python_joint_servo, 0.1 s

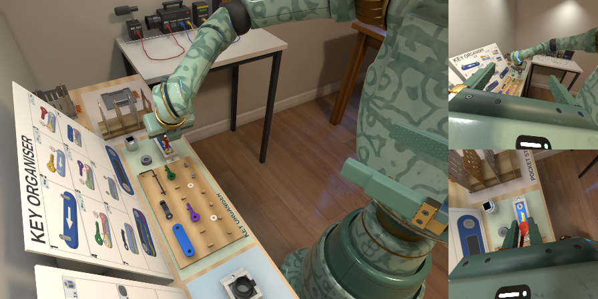R joints 63 58 -79 95 87 -119 -7, 450 -453 70, -2 -53 -85, -100 5 -1, 20. L joints 23 28 -20 143 -120 65 -42, 341 18 354, 21 -97 -7, -97 -20 -12, 110. Torso joints 366. Base. Camera 613 134 577, -37 -63 -69, -87 50 1
right.servo_j([1.108, 1.011, -1.383, 1.661, 1.527, -2.076, -0.120])
right.gripper.move(0.020)
left.servo_j([0.395, 0.484, -0.347, 2.489, -2.102, 1.137, -0.731])
left.gripper.move(0.110)
torso.move(0.366)
base.move(0.000, 0.000, 0.000)

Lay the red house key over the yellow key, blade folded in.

right.servo_j([1.049, 1.078, -1.405, 1.739, 1.279, -1.947, -0.331])
right.gripper.move(0.014)
